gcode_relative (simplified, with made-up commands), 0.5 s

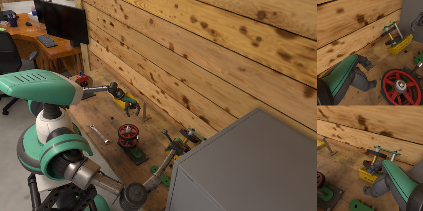R 576 -147 198, -15 48 -86, 96 27 -1, 44, tips 15 17 124, 24 76 126, 6 76 125, -10 40 66, -21 39 59. L 493 199 210, -5 -38 -92, -99 13 0, 40, tips 15 -20 125, 24 -74 125, 6 -74 125, -10 -40 66, -22 -39 59. Base. Camera 6 -877 1218, 42 67 -62, 87 -49 7

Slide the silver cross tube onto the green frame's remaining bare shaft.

T1 G91 G1 X0.0 Y0.0 Z0.0 A0.0 B0.0 C0.0 S44.6
T2 G91 G1 X101.1 Y83.8 Z-0.2 A9.4 B-1.0 C14.5 S39.6
